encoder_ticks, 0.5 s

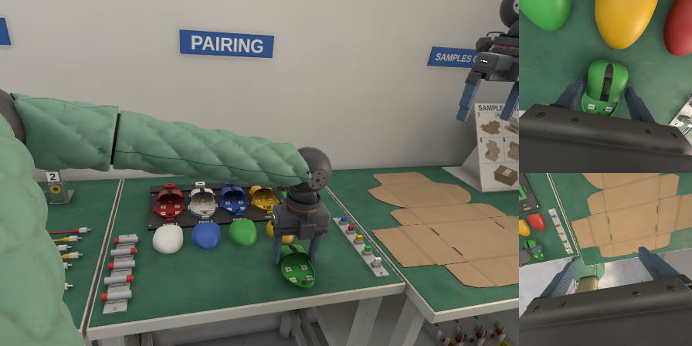R joints -16 126 25 111 124 -82 32, 645 -439 332, 0 0 -100, 0 -100 0, 110. L joints 98 26 -104 115 92 -77 84, 633 -41 19, 0 0 -100, -7 -100 0, 72. Torso joints 529. Base. Camera 123 217 494, 85 -27 -45, -26 -96 8
1867,3483,2333,3308,3459,1110,2407,110,3167,2343,860,3355,3094,1171,3005,72,529,0,0,2048

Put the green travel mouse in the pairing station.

1868,3483,2333,3308,3459,1109,2407,110,3169,2342,852,3355,3091,1179,3006,72,529,0,0,2048
